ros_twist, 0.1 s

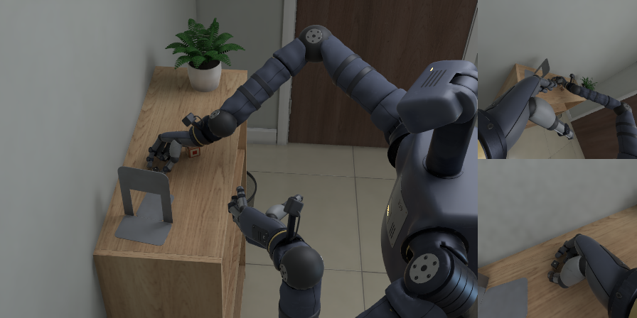R 700 -243 16, 45 51 -73, 75 -67 0, 20, tips 15 22 124, 16 71 125, 6 44 74, -10 40 66, -21 39 60. L 396 88 262, -19 -95 -23, -98 17 11, 96, tips 15 12 123, 21 -106 124, 4 -106 125, -13 -107 122, -28 -104 102. Camera 376 990 1150, 6 -75 -66, -100 -9 0

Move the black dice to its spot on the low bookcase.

right_twist: {linear: {x: 0.004, y: 0.005, z: -0.003}, angular: {x: 0.00, y: 0.00, z: 0.00}}
right_gripper: {position: 0.020}
right_thumb: {thumb_x: 0.000, thumb_y: 0.000, thumb_z: 0.000}
right_index: {index_x: -0.009, index_y: -0.002, index_z: 0.000}
right_middle: {middle_x: 0.000, middle_y: 0.000, middle_z: 0.000}
right_ring: {ring_x: 0.000, ring_y: 0.000, ring_z: 0.000}
right_little: {little_x: 0.000, little_y: 0.000, little_z: 0.000}
left_twist: {linear: {x: 0.000, y: 0.000, z: 0.000}, angular: {x: 0.00, y: 0.00, z: 0.00}}
left_gripper: {position: 0.096}
left_thumb: {thumb_x: 0.000, thumb_y: 0.000, thumb_z: 0.000}
left_index: {index_x: 0.000, index_y: 0.000, index_z: 0.000}
left_middle: {middle_x: 0.000, middle_y: 0.000, middle_z: 0.000}
left_ring: {ring_x: 0.000, ring_y: 0.000, ring_z: 0.000}
left_little: {little_x: 0.000, little_y: 0.000, little_z: 0.000}
